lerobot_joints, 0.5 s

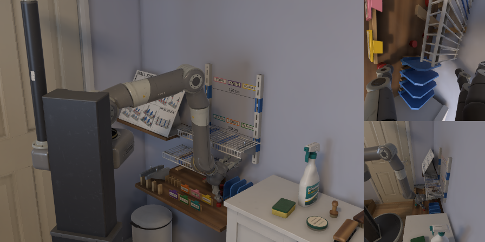R joints 44 75 2 100 -11 -49 14, 588 -388 105, 69 -27 -67, 63 -25 74, 152, tips 0 -91 177, 30 125 157, 0 91 178, -30 124 157. Torso joints 930. Base. Camera -1366 -697 1131, 91 25 -34, 26 -97 0
{"j1.pos": 44.4, "j2.pos": 75.0, "j3.pos": 1.6, "j4.pos": 99.5, "j5.pos": -10.7, "j6.pos": -49.1, "j7.pos": 14.1, "grip.pos": 100, "thumb_x.pos": 0.0, "thumb_y.pos": -90.7, "thumb_z.pos": 176.7, "index_x.pos": 30.3, "index_y.pos": 125.1, "index_z.pos": 156.6, "middle_x.pos": 0.0, "middle_y.pos": 90.6, "middle_z.pos": 178.2, "ring_x.pos": -30.3, "ring_y.pos": 124.4, "ring_z.pos": 157.1, "t1.pos": 930.3, "forward.pos": 0.0, "left.pos": 0.0, "turn_left.pos": 0.0}

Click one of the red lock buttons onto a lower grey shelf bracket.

{"j1.pos": 50.6, "j2.pos": 74.6, "j3.pos": 0.0, "j4.pos": 109.1, "j5.pos": -12.1, "j6.pos": -59.9, "j7.pos": 13.6, "grip.pos": 100, "thumb_x.pos": 0.0, "thumb_y.pos": -101.0, "thumb_z.pos": 172.1, "index_x.pos": 30.3, "index_y.pos": 125.1, "index_z.pos": 156.8, "middle_x.pos": 0.0, "middle_y.pos": 90.4, "middle_z.pos": 178.1, "ring_x.pos": -30.3, "ring_y.pos": 124.6, "ring_z.pos": 156.9, "t1.pos": 930.1, "forward.pos": 0.0, "left.pos": 0.0, "turn_left.pos": 0.0}
